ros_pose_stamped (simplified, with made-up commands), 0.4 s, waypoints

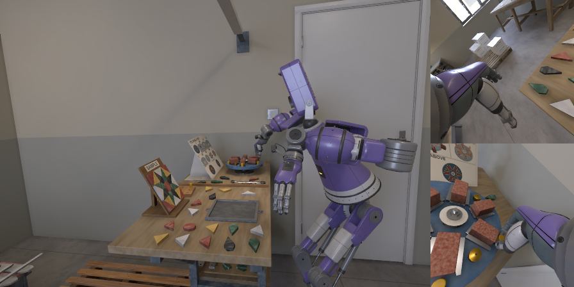R 182 -598 101, 0 0 -100, 18 -98 0, 4, tips 16 33 124, 17 58 125, 7 45 63, -10 44 56. L 415 423 158, 0 0 -100, -64 -77 0, 96, tips 15 12 123, 21 -106 124, 4 -106 125, -13 -107 122. Base. Camera 726 1174 480, -13 -98 -15, -99 13 -5
right_pose: {position: {x: 0.1815, y: -0.5985, z: 0.1012}, orientation: {x: 0.996, y: 0.091, z: -0.001, w: 0.000}}
right_gripper: {position: 0.0038}
right_thumb: {thumb_x: 0.0162, thumb_y: 0.0326, thumb_z: 0.1237}
right_index: {index_x: 0.0170, index_y: 0.0578, index_z: 0.1252}
right_middle: {middle_x: 0.0068, middle_y: 0.0450, middle_z: 0.0630}
right_ring: {ring_x: -0.0100, ring_y: 0.0435, ring_z: 0.0556}
left_pose: {position: {x: 0.4151, y: 0.4229, z: 0.1584}, orientation: {x: 0.939, y: -0.343, z: -0.001, w: 0.001}}
left_gripper: {position: 0.0960}
left_thumb: {thumb_x: 0.0151, thumb_y: 0.0120, thumb_z: 0.1231}
left_index: {index_x: 0.0211, index_y: -0.1057, index_z: 0.1242}
left_middle: {middle_x: 0.0040, middle_y: -0.1063, middle_z: 0.1253}
left_ring: {ring_x: -0.0125, ring_y: -0.1069, ring_z: 0.1216}
base: {forward: 0.0000, left: 0.0000, turn_left: 0.000}

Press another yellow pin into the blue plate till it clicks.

right_pose: {position: {x: 0.1818, y: -0.5983, z: 0.0918}, orientation: {x: 0.996, y: 0.093, z: 0.000, w: -0.001}}
right_gripper: {position: 0.0000}
right_thumb: {thumb_x: 0.0182, thumb_y: 0.0486, thumb_z: 0.1186}
right_index: {index_x: 0.0188, index_y: 0.0419, index_z: 0.1186}
right_ring: {ring_x: -0.0100, ring_y: 0.0436, ring_z: 0.0557}
left_pose: {position: {x: 0.4150, y: 0.4229, z: 0.1586}, orientation: {x: 0.939, y: -0.343, z: -0.001, w: 0.001}}
base: {forward: -0.0001, left: -0.0005, turn_left: 0.000}
